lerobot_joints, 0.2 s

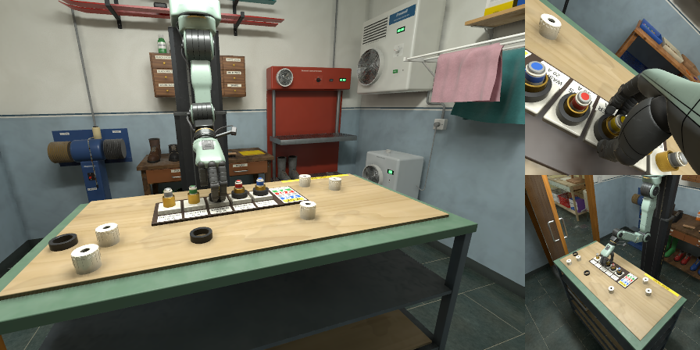R joints 7 -4 125 2 -82 -3, 534 -27 52, 4 0 -100, 100 -6 4, 42, tips 19 24 148, 31 85 150, 8 86 150, -14 51 67. Torso joints 685. Base. Camera 1236 -121 300, -91 31 -27, 32 95 -2
{"j1.pos": 6.9, "j2.pos": -3.6, "j3.pos": 125.1, "j4.pos": 2.4, "j5.pos": -82.2, "j6.pos": -3.1, "grip.pos": 37, "thumb_x.pos": 18.9, "thumb_y.pos": 24.4, "thumb_z.pos": 148.4, "index_x.pos": 30.5, "index_y.pos": 85.4, "index_z.pos": 149.9, "middle_x.pos": 7.7, "middle_y.pos": 86.4, "middle_z.pos": 149.6, "ring_x.pos": -14.2, "ring_y.pos": 51.4, "ring_z.pos": 67.1, "t1.pos": 684.9, "forward.pos": 0.0, "left.pos": 0.0, "turn_left.pos": 0.0}

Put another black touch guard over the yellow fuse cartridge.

{"j1.pos": 6.5, "j2.pos": -3.7, "j3.pos": 125.1, "j4.pos": 1.5, "j5.pos": -82.1, "j6.pos": -1.9, "grip.pos": 36, "thumb_x.pos": 18.9, "thumb_y.pos": 23.4, "thumb_z.pos": 148.4, "index_x.pos": 30.5, "index_y.pos": 86.4, "index_z.pos": 149.8, "middle_x.pos": 7.7, "middle_y.pos": 87.4, "middle_z.pos": 149.6, "ring_x.pos": -14.3, "ring_y.pos": 51.4, "ring_z.pos": 67.0, "t1.pos": 684.9, "forward.pos": -0.1, "left.pos": 0.0, "turn_left.pos": 0.0}
